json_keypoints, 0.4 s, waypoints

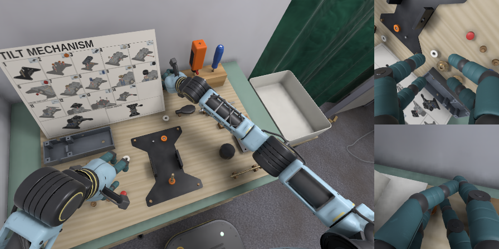R 775 20 68, 79 22 -57, 26 -97 0, 0, tips 19 21 124, 19 30 140, -19 11 140, -19 -10 139. L 426 262 161, 32 -27 -91, -57 71 -41, 29, tips 19 23 132, 19 -22 131, -19 -22 131, -19 23 131. Base. Camera 253 182 692, 42 -25 -87, -33 -94 11
{"right": {"points": [680.2, -5.9, 136.5, 772.9, 29.7, 68.3, 778.1, 10.4, 68.2], "thumb": [18.6, 20.6, 123.7], "index": [18.6, 30.4, 140.0], "middle": [-18.6, 11.5, 140.1], "ring": [-18.6, -10.1, 139.4]}, "left": {"points": [387.5, 294.6, 269.4, 412.1, 279.2, 150.5, 440.1, 244.8, 170.7], "thumb": [18.6, 22.6, 131.5], "index": [18.6, -22.3, 131.2], "middle": [-18.6, -22.4, 131.2], "ring": [-18.6, 22.9, 130.8]}, "base": [0.0, 0.0, 0.000]}

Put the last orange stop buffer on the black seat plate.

{"right": {"points": [680.4, -6.0, 117.5, 773.4, 29.6, 49.9, 778.6, 10.3, 49.8], "thumb": [18.6, 27.8, 117.9], "index": [18.6, 19.0, 139.3], "middle": [-18.6, 11.6, 139.9], "ring": [-18.6, -10.4, 139.2]}, "left": {"points": [387.3, 294.4, 269.5, 412.0, 279.0, 150.6, 440.0, 244.4, 170.9], "index": [18.6, -22.3, 131.4], "middle": [-18.6, -22.1, 131.4], "ring": [-18.6, 23.0, 130.7]}, "base": [-0.1, -0.1, 0.000]}
